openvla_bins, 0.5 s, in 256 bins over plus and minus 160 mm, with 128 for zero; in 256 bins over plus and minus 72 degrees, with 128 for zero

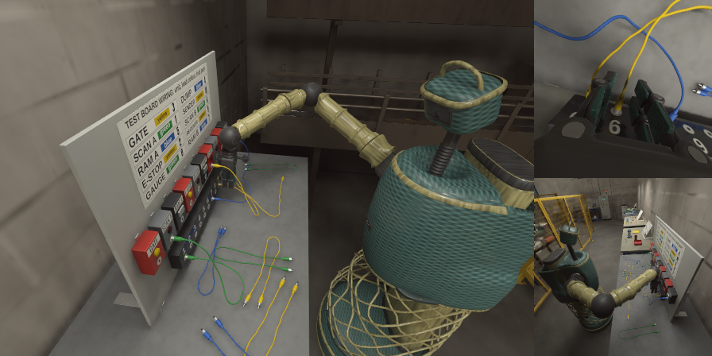R -177 17 1210, -9 80 59, -12 58 -81, 33. Base. Camera 831, 2 -81 -58

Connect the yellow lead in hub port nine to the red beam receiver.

191 87 137 126 160 147 76 128 128 128
